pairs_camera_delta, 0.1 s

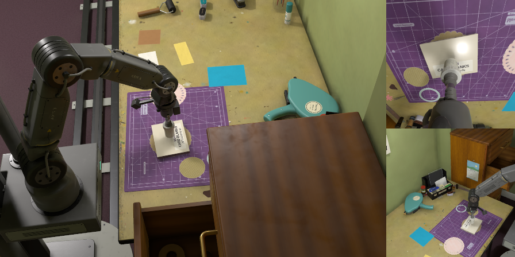R -80 -13 1590, 5 64 77, -25 -74 63, 0. Base. Camera 1301, -5 -63 -77

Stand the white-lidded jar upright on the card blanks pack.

position x=+1 y=+10 z=+12 rotation rx=+0.2 ry=+0.1 rz=-0.1 | base forward=+0 left=+0 turn_left=+0.0
